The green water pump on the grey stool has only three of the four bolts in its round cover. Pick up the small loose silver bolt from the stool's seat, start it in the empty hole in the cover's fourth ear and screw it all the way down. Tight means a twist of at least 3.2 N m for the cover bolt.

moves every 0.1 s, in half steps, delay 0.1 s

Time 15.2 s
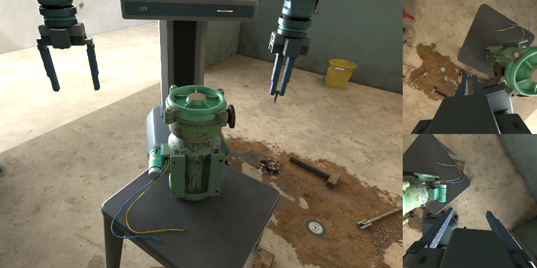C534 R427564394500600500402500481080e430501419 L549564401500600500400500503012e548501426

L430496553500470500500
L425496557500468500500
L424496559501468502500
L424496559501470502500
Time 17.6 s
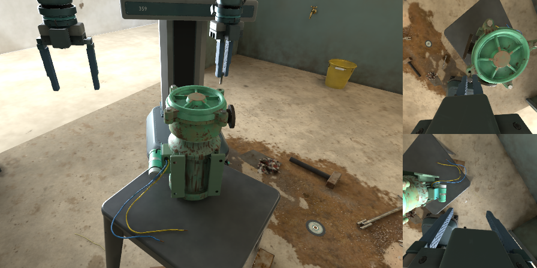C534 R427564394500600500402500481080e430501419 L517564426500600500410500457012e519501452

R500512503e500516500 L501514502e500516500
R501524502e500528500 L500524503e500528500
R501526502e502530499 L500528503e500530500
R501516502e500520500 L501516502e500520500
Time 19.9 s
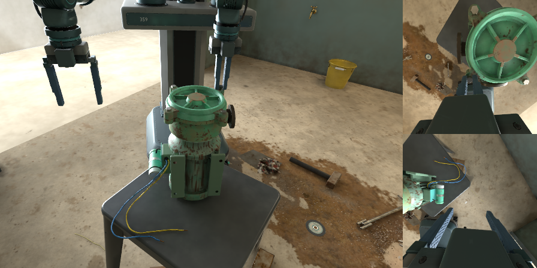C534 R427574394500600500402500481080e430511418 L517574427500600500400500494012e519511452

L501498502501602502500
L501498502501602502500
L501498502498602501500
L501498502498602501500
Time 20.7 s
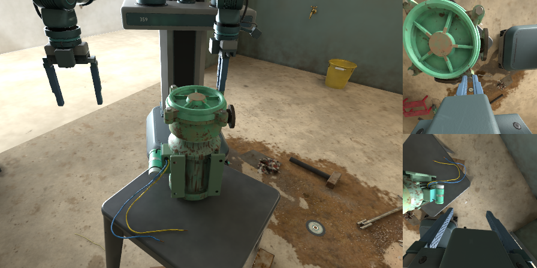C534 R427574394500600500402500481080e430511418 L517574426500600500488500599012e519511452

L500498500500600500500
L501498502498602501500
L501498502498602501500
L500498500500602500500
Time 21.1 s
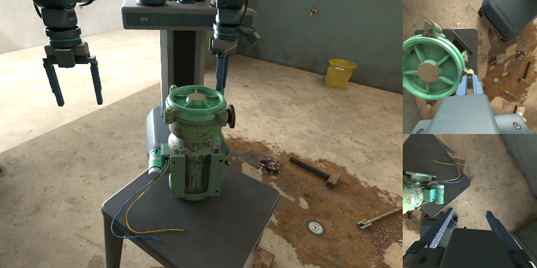C534 R427574394500600500402500481080e430511418 L517574426500600500559500581012e519511452

L500498500500602500500
L500498500500580500500
L501498502500540500500
hold
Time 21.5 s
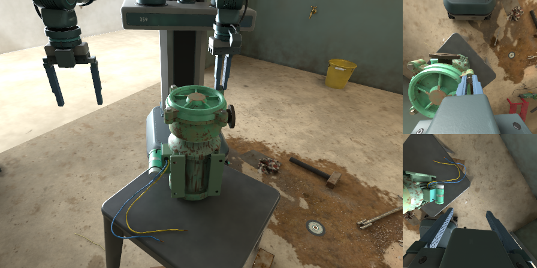C534 R427574394500600500402500481080e430511418 L517574426500600500597500524012e519511452

hold
L501498502500500500515
L500498500500500500506
hold
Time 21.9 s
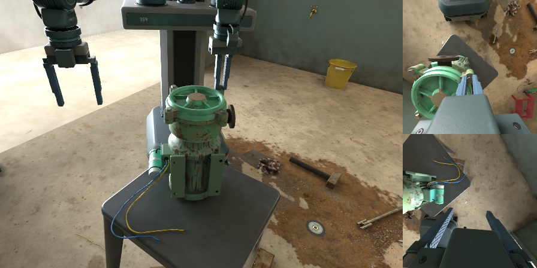C534 R427574394500600500402500481080e430511419 L517574426500600500598500520012e519511452

hold
hold
L498496501
L503496503498494501500
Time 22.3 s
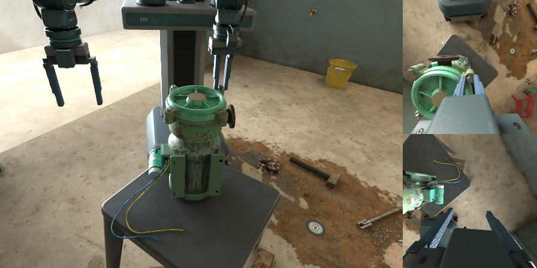C534 R427574394500600500402500481080e430511419 L517574426500600500598500520018e519511452

L503496503500456500500
L501496502500414500500
L498496501500396500500
L501496502500392500500
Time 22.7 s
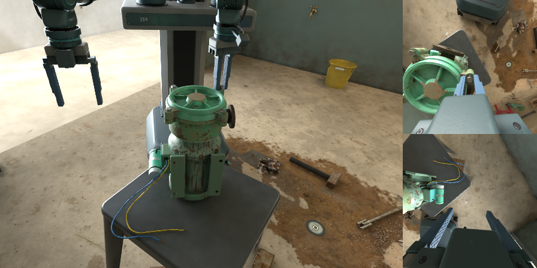C534 R427574394500600500402500481080e430511419 L517574426500600500581500559018e519511452

L501496502500390500500
L501496502500392500500
L500496503500392500500
L500496503500392500500
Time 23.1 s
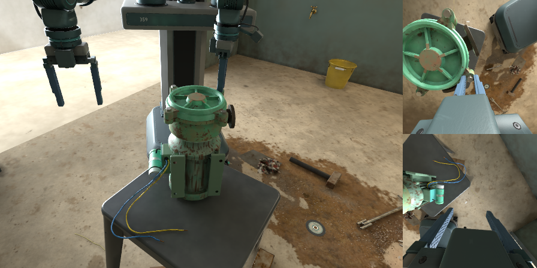C534 R427574394500600500402500481080e430511419 L517574426499600500513500599018e520511452

L498496501502392499500
L500496500502392499500
L501496502500392500500
L501496502500390500500
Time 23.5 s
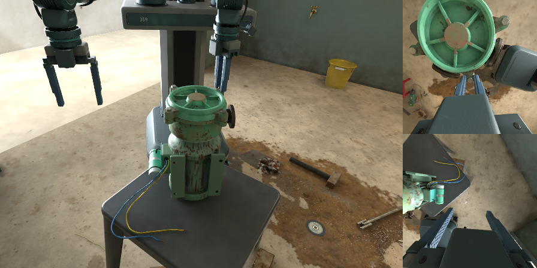C534 R427574394500600500402500481080e430511419 L517574426500600500436500577018e519511452

L501496502500390500500
L501496502500392500500
L500496503500392500500
L500496503502392499500
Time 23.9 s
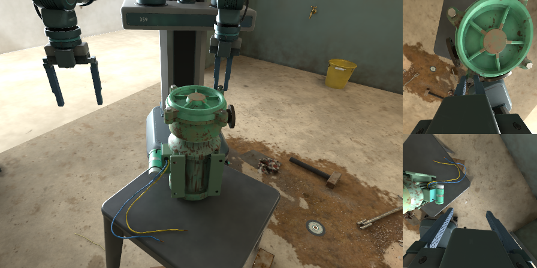C534 R427574394500600500402500481080e430511419 L517574426499600500400499506018e520511452

L501496502502392499500
L500496500500392500500
L501496502500392500500
L501496502500392500500
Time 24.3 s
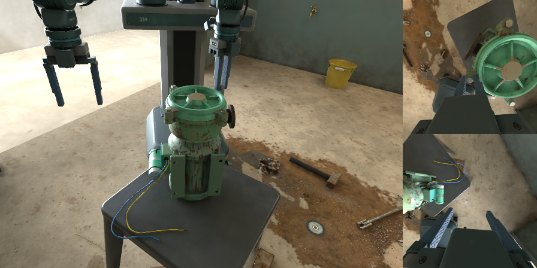C534 R427574394500600500402500481080e430511419 L517574426500600500428500431018e519511452

L501496502500392500500
L500496503499390498500
L500496503499390498500
L498496501500392500500
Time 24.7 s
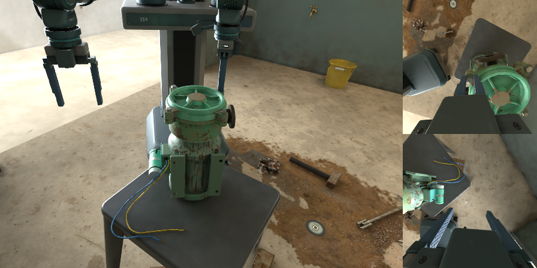C534 R427574394500600500402500481080e430511419 L517574426500600500502500400018e519511452

L500496500500392500500
L501496502500400500500
L501496502500438500500
L501496502500478500500
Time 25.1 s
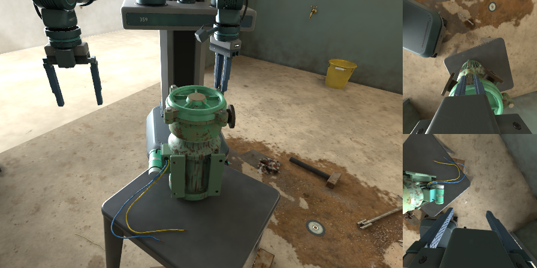C534 R427574394500600500402500481080e430511419 L517574426500600500569500428018e519511452

hold
L500496503500500500482
hold
hold
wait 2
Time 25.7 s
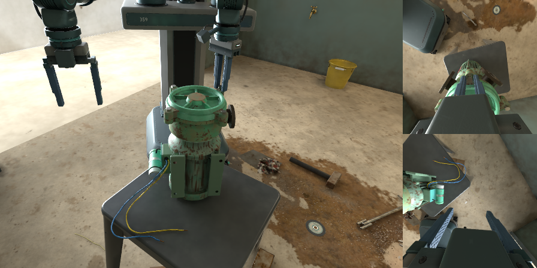C534 R427574394500600500402500481080e430511419 L517574426500600500572500431018e519511452

hold
L501496502500508500500
L501496502500546500500
L501496502498586501500
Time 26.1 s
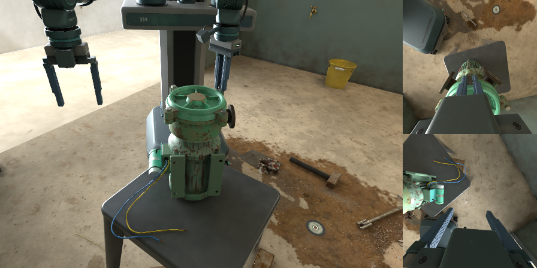C534 R427574394500600500402500481080e430511419 L517574426500600500570500429012e519511452

L501496502498604501500
L501496502500608500500
L501496502500608500500
L501496502500608500500
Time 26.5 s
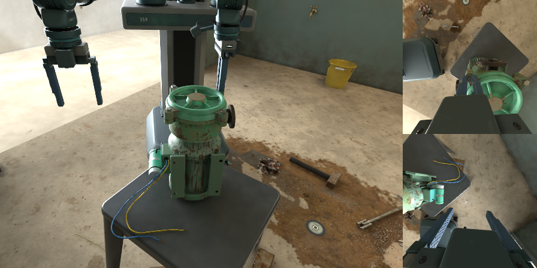C534 R427574394500600500402500481080e430511419 L517574426500600500506500400012e519511452

L501496502500610500500
L501496502498610501500
L500496500498608501500
L500496500500608500500
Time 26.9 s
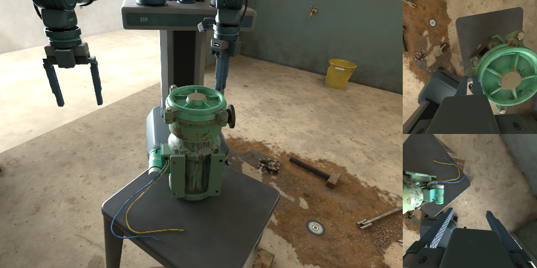C534 R427574394500600500402500481080e430511419 L517574427500600500431500427012e519511452

L500496500500610500500
L500496500500610500500
L500496500498610501500
L500496500498608501500
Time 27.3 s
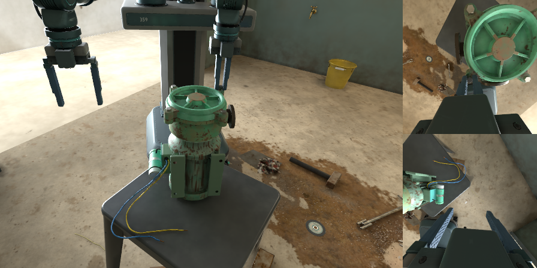C534 R427574394500600500402500481080e430511419 L517574427500600500400500501012e519511452

L500496500500608500500
L500496500500610500500
L500496500498610501500
L500496500498608501500
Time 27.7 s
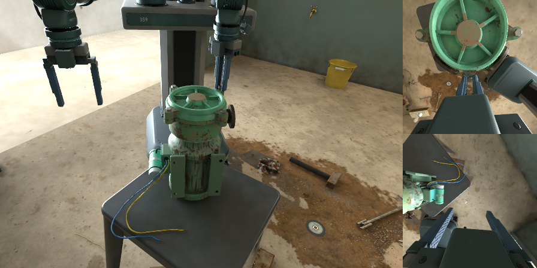C534 R427574394500600500402500481080e430511419 L517574427500600500432500574012e519511452

L500496500498608501500
L500496500498610501500
L500496500498610501500
L500496500498608501500
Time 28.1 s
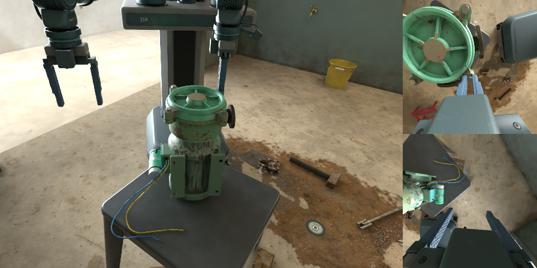C534 R427574394500600500402500481080e430511419 L517574426500600500508500600012e519511452

L500496500500608500500
L500496500500610500500
L500496500498610501500
L501496502498602501500
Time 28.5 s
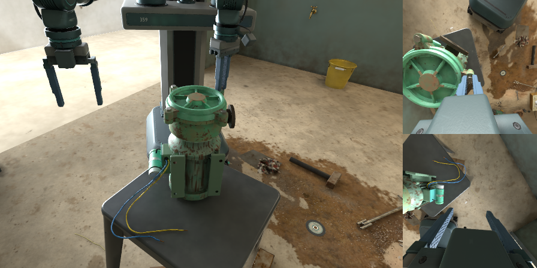C534 R427574394500600500402500481080e430511419 L517574426500600500578500562012e519511452

L501496502498562501500
L501496502500522500500
hold
R500494503
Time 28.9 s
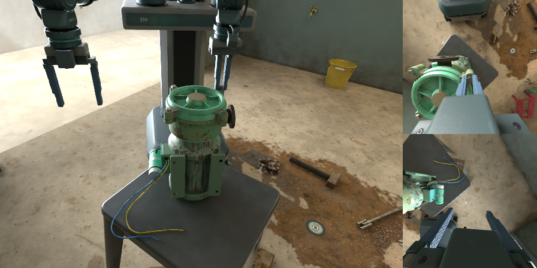C534 R427574394500600500402500481080e430511419 L517574426500600500598500519012e519511452

L501496502500500500514
L501496502500500500506
hold
hold
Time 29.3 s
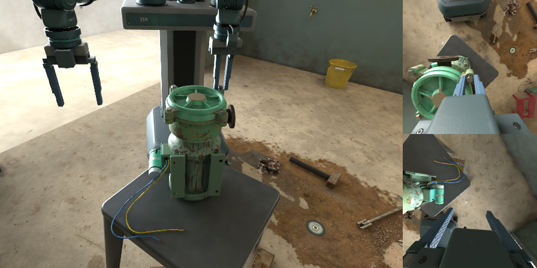C534 R427574394500600500402500481080e430511419 L517574426500600500598500518025e519511452

hold
L498498501
L500498503498492501500
L500498503500454500500
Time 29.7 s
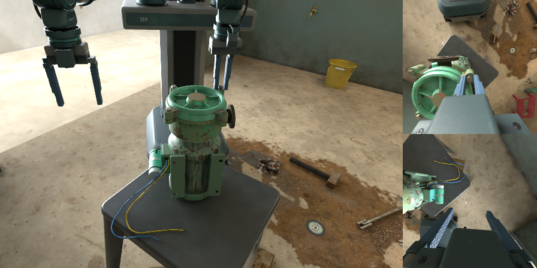C534 R427574394500600500402500481080e430511419 L517574426500600500598500519018e519511452

L501496502500414500500
L500496500500396500500
L501496502500392500500
L501496502502392499500
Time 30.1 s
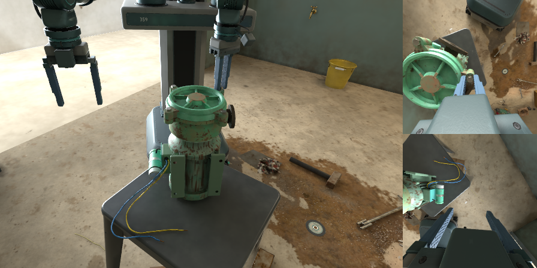C534 R427574394500600500402500481080e430511419 L517574426499600500568500573018e520511452

L500496503502392499500
L500496503500390500500
L501496502499390498500
L501496502500392500500
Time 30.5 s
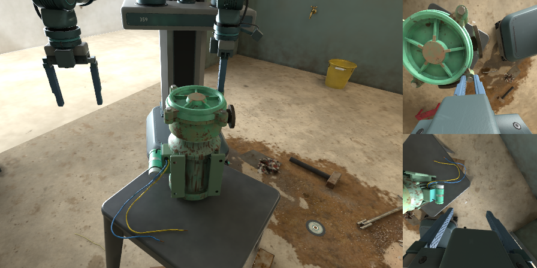C534 R427574394500600500402500481080e430511419 L517574426499600500492500600018e519511452

L498496501500392500500
L501496502500392500500
L501496502500392500500
L501496502502392499500
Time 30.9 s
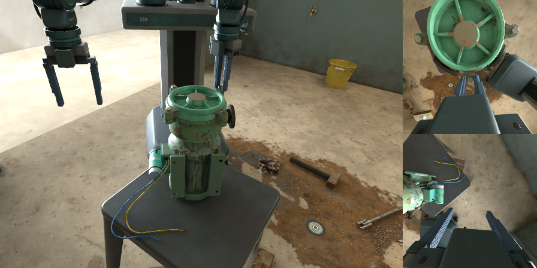C534 R427574394500600500402500481080e430511419 L517574426499600500422500563018e519511452

L500496503502392499500
L498496501500392500500
L501496502500392500500
L501496502500392500500
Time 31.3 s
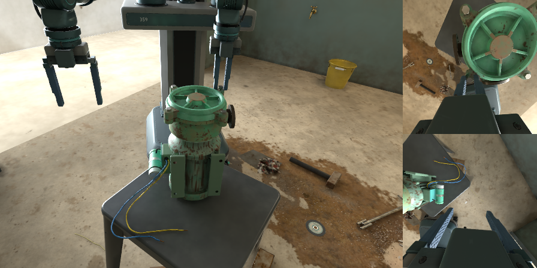C534 R427574394500600500402500481080e430511419 L517574426500600500401500486018e519511452

L501496502500390500500
L500496503500390500500
L501496502500392500500
L501496502500392500500
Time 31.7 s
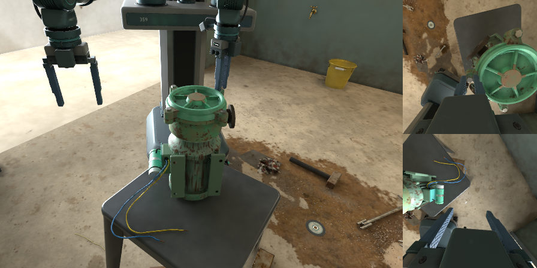C534 R427574394500600500402500481080e430511419 L517574426499600500443500418018e520511452

L500496500500392500500
L498496501500392500500
L500496503500392500500
L501496502502392499500
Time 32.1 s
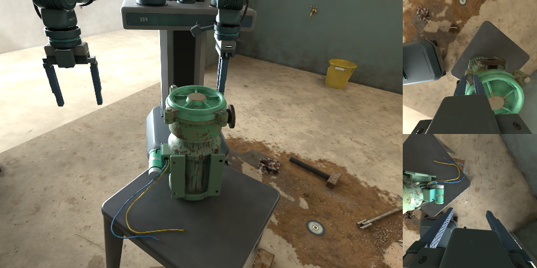C534 R427574394500600500402500481080e430511419 L517574426499600500521500402018e520511452

L501496502502398499500
L500496503499436498500
L500496503
hold
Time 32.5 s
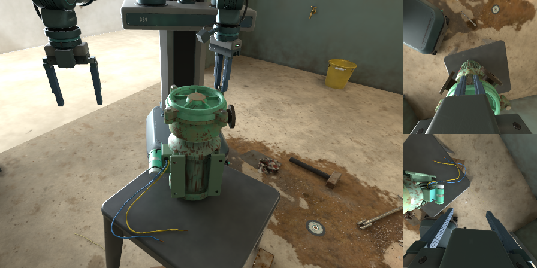C534 R427574394500600500402500481080e430511419 L517574426500600500571500430018e519511452

L501496502500500500482
L501496502
hold
hold
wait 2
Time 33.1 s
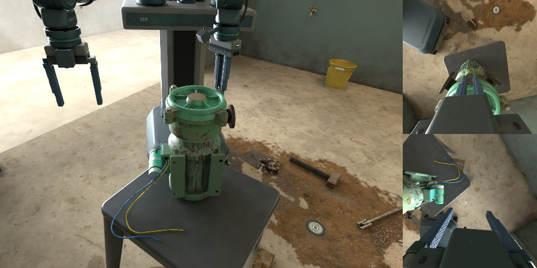C534 R427574394500600500402500481080e430511419 L517574426500600500571500430012e519511452

L501496502500508500500
L501496502500546500500
L501496502498586501500
L501496502498604501500
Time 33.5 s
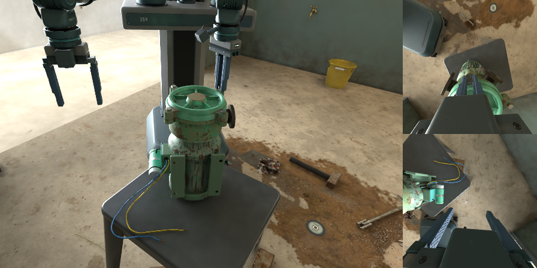C534 R427574394500600500402500481080e430511419 L517574426500600500560500420012e519511452

L501496502500608500500
L501496502500608500500
L501496502500608500500
L501496502500608500500
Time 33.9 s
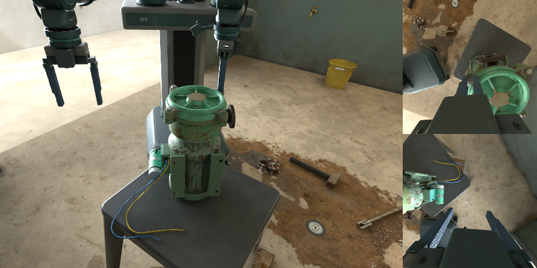C534 R427574394500600500402500481080e430511419 L517574426500600500485500401012e519511452

L501496502500610500500
L500496500500610500500
L500496500500608500500
L500496500500608503500
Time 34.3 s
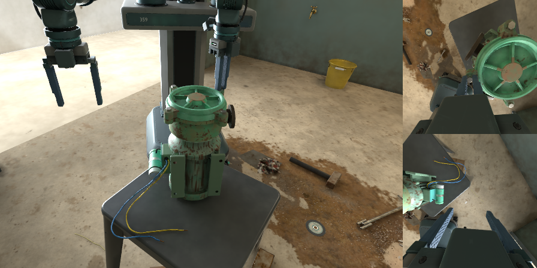C534 R427574394500600500402500481080e430511419 L517574426500600500418500443012e519511452

L500496500500608503500
L500496500498610501500
L500496500498610501500
L500496500498608501500
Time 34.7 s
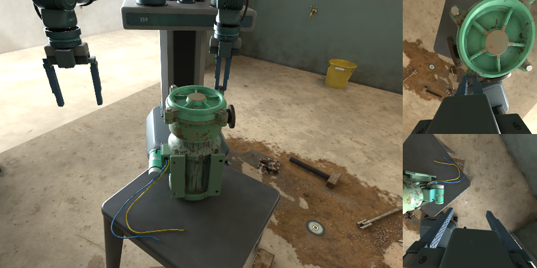C534 R427574394500600500402500481080e430511419 L517574426499600500402499521012e519511452

L500496500498608501500
L500496500498608501500
L500496500498610501500
L500496500498610501500
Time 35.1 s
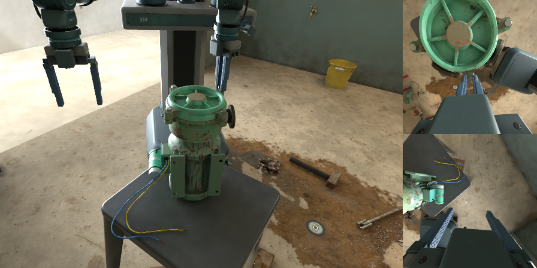C534 R427574394500600500402500481080e430511419 L517574426500600501448499586012e519511452

L500496500498608501500
L500496500498608501500
L500496500498608501500
L500496500498608501500
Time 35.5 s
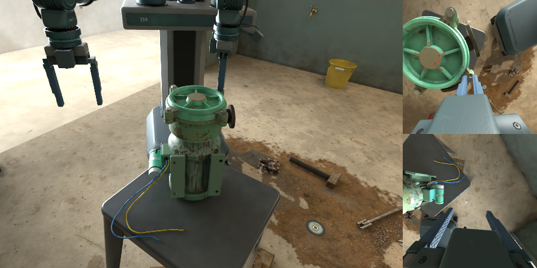C534 R427574394500600500402500481080e430511419 L517574426500600501528499596012e519511452

L500496500498610501500
L500496500498610501500
L501496502498602501500
L501496502498564501500
